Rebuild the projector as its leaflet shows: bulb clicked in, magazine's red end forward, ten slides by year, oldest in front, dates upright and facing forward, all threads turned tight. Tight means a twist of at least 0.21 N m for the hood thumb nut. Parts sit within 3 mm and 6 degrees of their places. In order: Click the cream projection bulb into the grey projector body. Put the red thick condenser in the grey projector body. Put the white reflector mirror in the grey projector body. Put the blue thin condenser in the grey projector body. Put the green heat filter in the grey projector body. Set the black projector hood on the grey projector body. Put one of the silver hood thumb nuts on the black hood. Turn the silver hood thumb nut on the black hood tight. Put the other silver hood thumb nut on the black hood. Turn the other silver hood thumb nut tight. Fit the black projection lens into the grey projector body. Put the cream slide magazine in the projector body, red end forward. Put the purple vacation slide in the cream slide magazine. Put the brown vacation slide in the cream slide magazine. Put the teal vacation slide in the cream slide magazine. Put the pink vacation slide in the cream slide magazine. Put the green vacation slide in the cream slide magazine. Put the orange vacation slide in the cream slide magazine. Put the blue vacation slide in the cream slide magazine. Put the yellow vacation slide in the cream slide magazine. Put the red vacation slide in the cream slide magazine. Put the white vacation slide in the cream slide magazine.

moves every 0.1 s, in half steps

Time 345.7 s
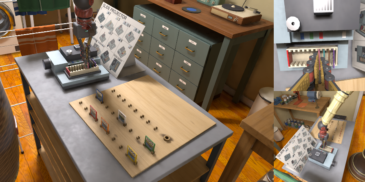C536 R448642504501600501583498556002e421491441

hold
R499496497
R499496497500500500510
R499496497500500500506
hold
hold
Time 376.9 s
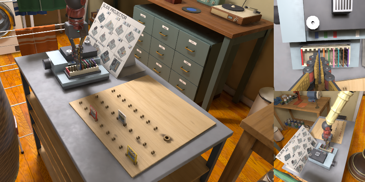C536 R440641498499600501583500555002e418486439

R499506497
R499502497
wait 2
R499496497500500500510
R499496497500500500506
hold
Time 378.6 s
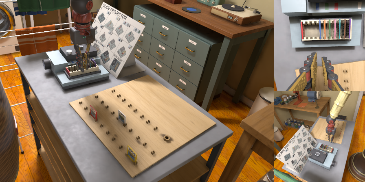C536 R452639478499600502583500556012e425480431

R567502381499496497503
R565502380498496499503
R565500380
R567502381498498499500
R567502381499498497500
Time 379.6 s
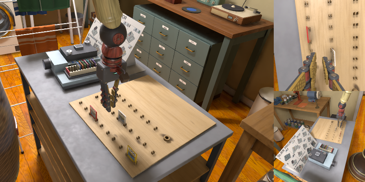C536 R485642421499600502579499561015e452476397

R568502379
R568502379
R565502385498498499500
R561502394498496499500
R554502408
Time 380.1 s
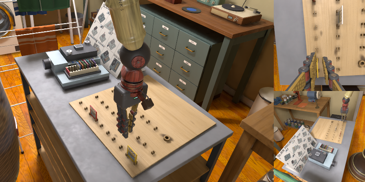C536 R504643389499600502577500563015e463478377

R543504425
R525512452496498498500
R513520478
R503518495
hold
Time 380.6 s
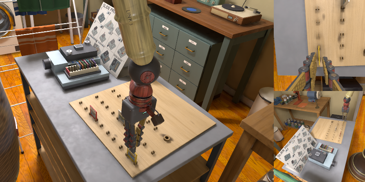C536 R509647380499600501577500564015e468482371

hold
hold
hold
hold
hold
R499498502
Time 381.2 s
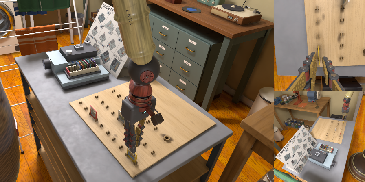C536 R509647381500600500577500564015e468482371

R499498502
hold
hold
R496510500
R494522499502502501500
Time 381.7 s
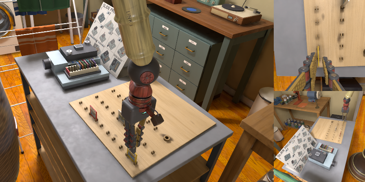C536 R509649381500600500577500564015e468483371

R494526499
R498520499
R497510501
hold
hold
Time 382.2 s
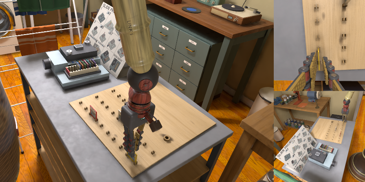C536 R509653381499600501577500563015e470487371

R496496498498500499485
hold
hold
hold
hold
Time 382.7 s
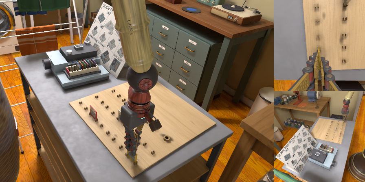C536 R509653381500600500577500563003e470486372

hold
hold
hold
hold
hold
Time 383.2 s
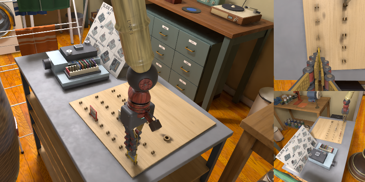C536 R509653381500600500577500563002e470486372

R496472503
R492448512
R471442546503502499500
R447458581
R433474605502502501500
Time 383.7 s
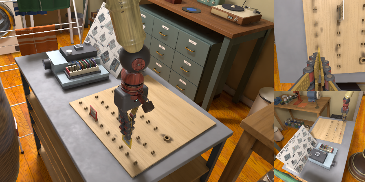C536 R502643392501600501578499563002e463478376

R431482613502502501500
R431484615504504500500
R430484613
R430482611505504503500
R430484611
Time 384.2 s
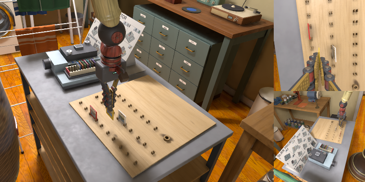C536 R486640418501600502580498560002e451474395

R432484612505502503500
R432482612505504503500
R432482612505504503500
R432482612505502503500
R430482611505502503500
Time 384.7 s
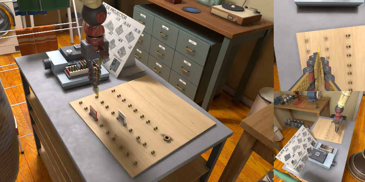C536 R468636447500600504581497558002e438472411

R432482612506502505500
R432482612506502505500
R432484612505504504500
R432482612505504504500
R432482607504502506500
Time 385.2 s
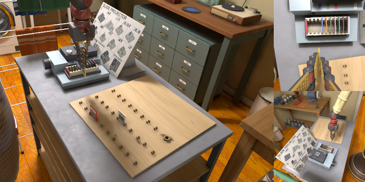C536 R450632476498600507583498556002e425473424

R440484595504502506500
R449488582504502506500
R462500559
R476510540
R487518518
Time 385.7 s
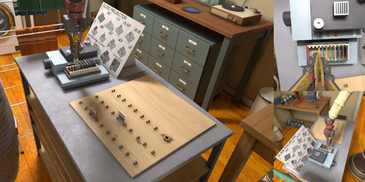C536 R438632496494599509583500555002e418477432

R496516505
R499508497
hold
hold
hold
hold
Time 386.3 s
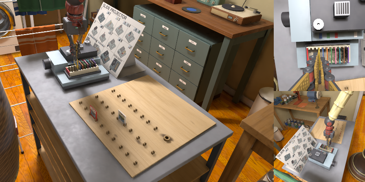C536 R438634496494599509583500555002e418479433

hold
hold
R500496496
hold
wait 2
R498498495502500501500
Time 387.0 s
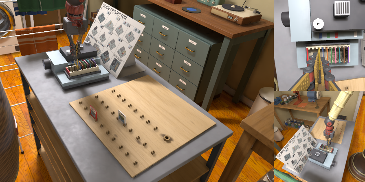C536 R438634496494599509583500555002e418479433

R498502495
R498504495
R498506495
R500506496
R500506496
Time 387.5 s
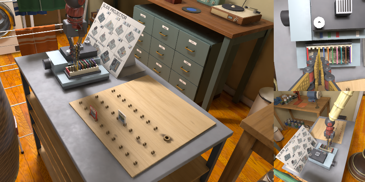C536 R438637495494599510583500555002e419480434

R500504496
R500504496499500497500
R499504497497500496500
R496506500495500497500
R495506502493500496500
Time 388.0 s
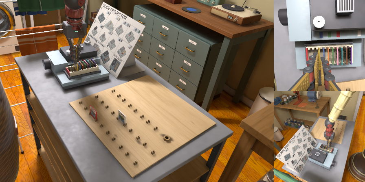C536 R437639495495600507583500555002e418482435

R495506502492500494500
R496506503492500494500
R497508501494500495500
R498506499
R497508496498500499500
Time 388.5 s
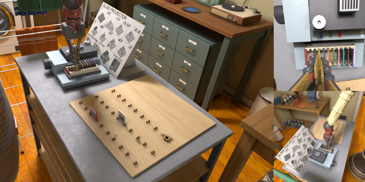C536 R437641496499600502583500555002e416485439

R499506497
hold
hold
hold
R499496497501500498510
R499496497500500500506
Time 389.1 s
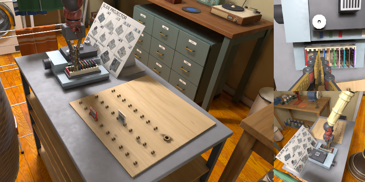C536 R437642496500600501583500555002e416486439

R499496497500500500500
hold
hold
hold
R501492494
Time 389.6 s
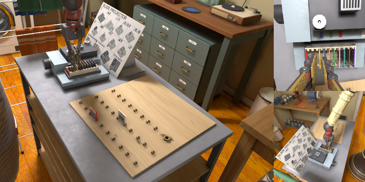C536 R437642496500600501583500555012e416486439

R507480481
R518474458500498500500
R534482421500496500500
R545496393500496500500
R552504381500496500500
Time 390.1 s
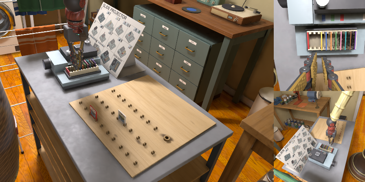C536 R443639482499600501582500557012e421480432

R553504381500494500503
R552506381498494499503
R552506381498494499503
R551504382498494499500
R550504384498496499500
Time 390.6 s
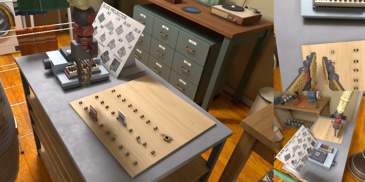C536 R456641455499600502580500561015e433476418

R545504393498496499500
R541504407498496499500
R533506423498496499500
R523512444
R511518468499498497500
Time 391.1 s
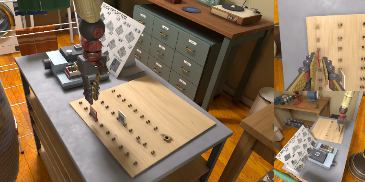C536 R468644430499600502577500563015e443476406

R503518488
R502510496
R501502498498500499500
hold
R499496497
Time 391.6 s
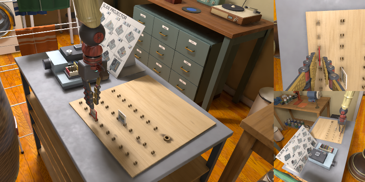C536 R469647429500600500577500564015e445478407

hold
R499502497
R500514500500502500500
R500524500
R501526498
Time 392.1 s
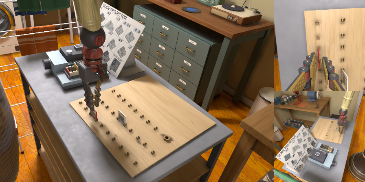C536 R469651430500600500577500563015e446481408

R498520495
R499508497
hold
hold
R499496497500500500485
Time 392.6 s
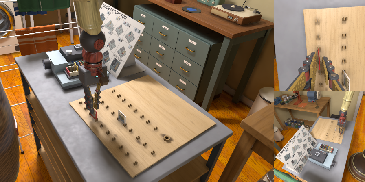C536 R469653429500600500577500563015e447483409

hold
hold
hold
hold
hold
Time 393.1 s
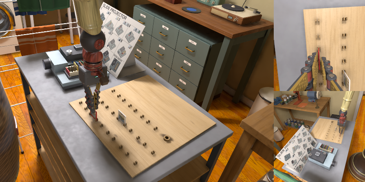C536 R469653429500600500577500563008e447483409

hold
hold
hold
hold
hold
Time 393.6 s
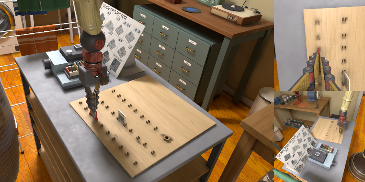C536 R469653429500600500577500563002e447483409

hold
hold
hold
R499472497
R496448505
R482436533502502501500
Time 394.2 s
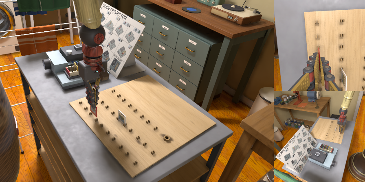C536 R468646430500600501578500563002e445479408

R462442564502504501500
R453454593503504499500
R447468605504504502500
R444476611505506503500
R445476609507506504500
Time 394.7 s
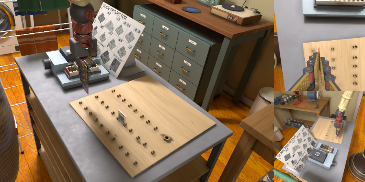C536 R455637456500600503580498559002e431473416

R444474606506506505500
R443474608506504505500
R444474606506504505500
R446476603506504505500
R454478591508504506500
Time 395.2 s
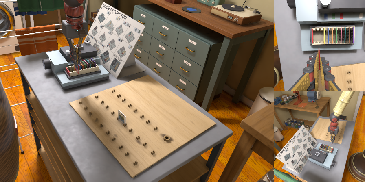C536 R442632480497600506583499556002e420473426

R459484576505504507500
R471496555505502504500
R483510534503500504500
R491518514
R496514503
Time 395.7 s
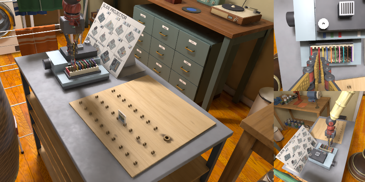C536 R435633494494599509583500555002e417477432

R499508497
hold
hold
hold
R497498496503500499500
R497500496
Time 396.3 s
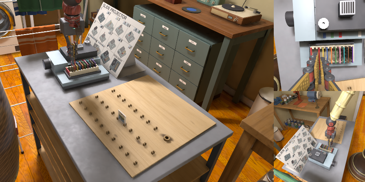C536 R435635494494599509583500555002e417478432

R498504495503502499500
R497506496
R498508495
R500504496
R503504495
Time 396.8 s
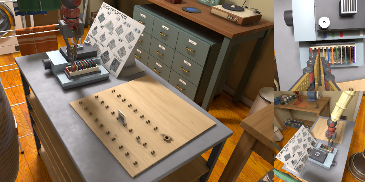C536 R435637493494599510584499554002e417480433

R501502498498500499500
R498504499495500497500
R496506500494500495500
R495508502492500494500
R496506503494500495500
